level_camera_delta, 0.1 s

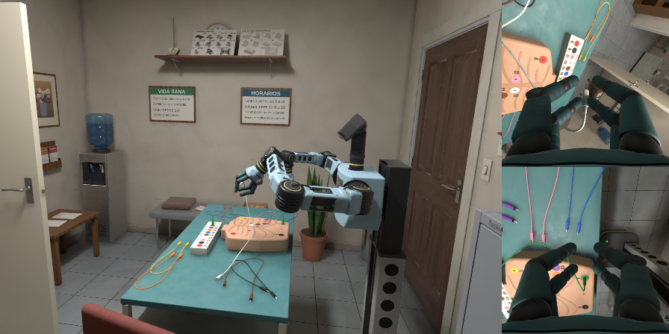R 209 497 1751, 1 100 8, 99 0 -15, 23, tips 18 -20 131, 19 20 131, -19 20 131, -19 -19 131. L -44 381 1408, -68 73 12, -72 -62 -31, 17, tips 19 17 131, 19 -17 131, -19 -11 130, -19 10 130. Base. Camera 693, 0 19 98, 100 -2 0

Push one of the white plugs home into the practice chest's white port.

R500500500500500500501t500500500i500500500m500500500r500500500 L525547552524478484499i500500500m500516492r500485492 B500500500
